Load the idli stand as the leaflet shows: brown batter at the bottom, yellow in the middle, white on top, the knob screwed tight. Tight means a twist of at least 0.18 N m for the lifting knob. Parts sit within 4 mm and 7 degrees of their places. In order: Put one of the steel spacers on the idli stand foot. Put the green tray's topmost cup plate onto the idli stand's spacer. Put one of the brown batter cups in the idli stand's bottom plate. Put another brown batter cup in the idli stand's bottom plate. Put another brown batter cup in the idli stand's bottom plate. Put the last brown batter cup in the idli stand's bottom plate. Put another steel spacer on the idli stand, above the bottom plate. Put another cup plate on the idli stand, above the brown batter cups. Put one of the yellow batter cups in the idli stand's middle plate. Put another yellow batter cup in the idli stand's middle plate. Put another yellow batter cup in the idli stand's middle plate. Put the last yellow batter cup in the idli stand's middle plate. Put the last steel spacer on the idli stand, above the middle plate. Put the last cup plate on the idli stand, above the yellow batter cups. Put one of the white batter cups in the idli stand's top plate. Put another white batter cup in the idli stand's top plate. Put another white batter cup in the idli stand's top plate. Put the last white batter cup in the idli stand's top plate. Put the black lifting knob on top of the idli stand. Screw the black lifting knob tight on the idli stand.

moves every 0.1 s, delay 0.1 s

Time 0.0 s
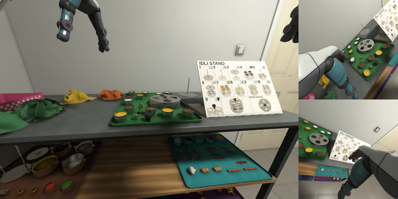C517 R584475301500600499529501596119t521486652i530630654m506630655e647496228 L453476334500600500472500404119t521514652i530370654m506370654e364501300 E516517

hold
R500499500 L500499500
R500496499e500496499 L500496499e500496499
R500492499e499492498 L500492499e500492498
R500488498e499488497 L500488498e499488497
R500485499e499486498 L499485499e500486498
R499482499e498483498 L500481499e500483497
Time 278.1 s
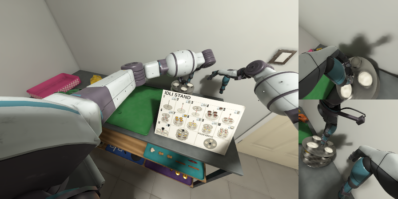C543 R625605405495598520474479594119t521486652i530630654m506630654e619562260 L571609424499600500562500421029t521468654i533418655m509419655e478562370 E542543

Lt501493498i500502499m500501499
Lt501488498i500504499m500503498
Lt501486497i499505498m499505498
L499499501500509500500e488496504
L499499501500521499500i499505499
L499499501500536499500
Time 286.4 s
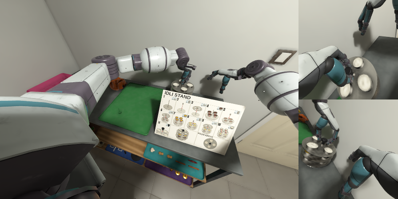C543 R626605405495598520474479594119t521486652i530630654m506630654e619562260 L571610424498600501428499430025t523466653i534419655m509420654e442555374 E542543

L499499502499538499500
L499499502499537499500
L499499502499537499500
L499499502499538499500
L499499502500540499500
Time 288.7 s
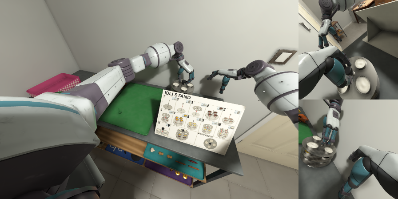C543 R625605405495598520474479594119t521486652i530630654m506630654e619562260 L571609425500600500413500549038t521471653i534412655m509412654e463558373 E542543

L500500500500491500500i500501500
L500500500500478500500
L499500500500467500500
L499499499500462500500e458497501
L499499499500460499500
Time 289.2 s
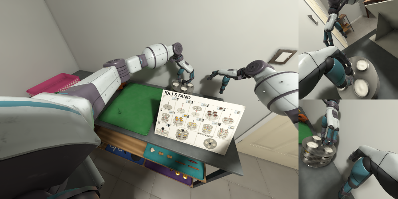C543 R625605405494598520474479594119t521486652i530630654m506630654e619562260 L570609425499600500405499532040t521472653i534411655m509411654e454559373 E542543

L500499499500460499500
L501500499500461499500
L501500499501462499500
L500500500501462499500
L500500499501461499500
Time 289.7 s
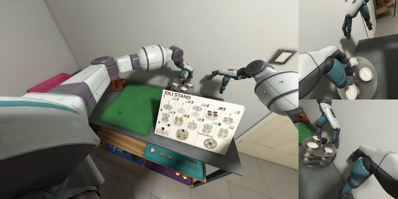C543 R625605405495598520474479594119t521486652i530630654m506630654e619562260 L570609425499600499409499459040t521472653i534411655m509411654e441556373 E542543

L500500499501459500500
L501500499501456501500
L502500500501453501500
L502500500501449501500
L502500500501446501500e549504499
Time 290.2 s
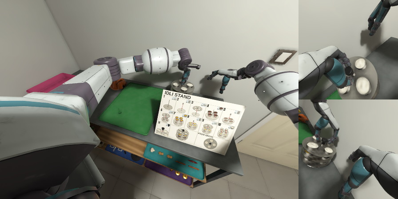C543 R625605405495598520474479594119t521486652i530630654m506630654e619562260 L570609424500600499459499409040t521472653i534411655m509411654e446557374 E542543

L502500500501444501500
L502500500501446502500e560502494
L501500499500453502500
L501499499500463502500
L500500500500478502500
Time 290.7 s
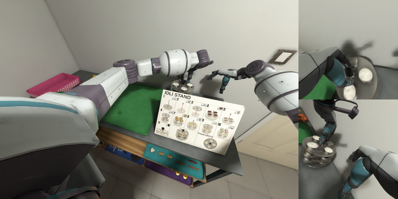C543 R625605405495598520474479594119t521486652i530630654m506630654e619562260 L571609425502600499546499411040t521472653i534411655m509411654e470560372 E542543

L500500500501491502500
hold
hold
hold
Lt500498500i500504500m500503500
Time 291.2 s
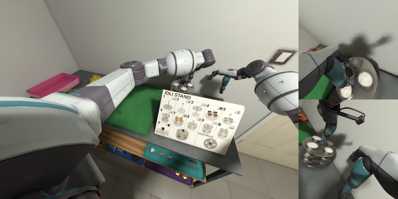C543 R625605405495598520474479594119t521486652i530630654m506630654e619562260 L571609425500600500562500422040t521472653i534411655m509411654e478560370 E542543

Lt500494500i500507500m500507500
Lt500491500i500510500m500509500
Lt500491500i500505500m500505500
Lt500503500i500505500m500505500
Lt500499499i500502499m500501499
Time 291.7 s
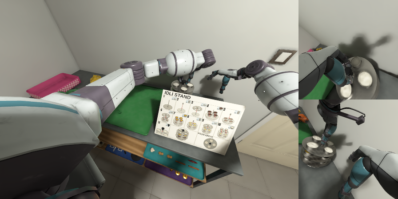C543 R625605405495598520474479594119t521486652i530630654m506630654e619562260 L571609424500600500562500422027t521467653i534419655m509419654e478560370 E542543

Lt500494499i499504499m500503499
Lt501487497i499504498m500503498
L500499500500507500500i499504499
L499500500500519500500t501487497i499506499m500504499
L499499501500533500500t501489498m499505499e462494508
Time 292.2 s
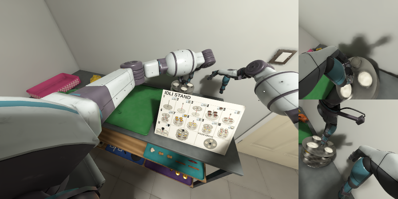C543 R625605405495598520474479594119t521486652i530630654m506630654e619562260 L571609424500600500560500420026t522467653i533420654m509420654e477560370 E542543

L498499501500545500500
L498500501500553499500e442493507
L498500500499555499500t500488497
L498499500499554499500
L498500501499552498500e456494500
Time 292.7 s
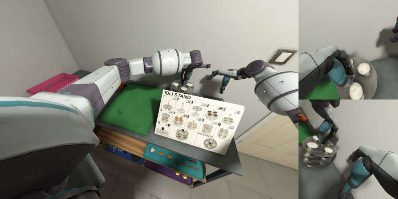C543 R625605405495598520474479594119t521486652i530630654m506630654e619562260 L571609425498600500489500401025t523467653i533421655m508421654e455558374 E542543

L498499501500548498500e464489500
L498499501500544498500
L498499501499540498500
L498499502499538498500
L498499502499537499500t498490498i499507498
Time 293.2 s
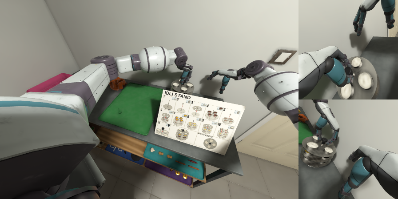C543 R625605405495598520474479594119t521486652i530630654m506630654e619562260 L571610424499600501420499439025t523466653i534420655m508420654e441555374 E542543

L498499502499537499500e509502501
L499499502499538499500
L499499502499539499500
L499499502499540500500
L499499502499539500500
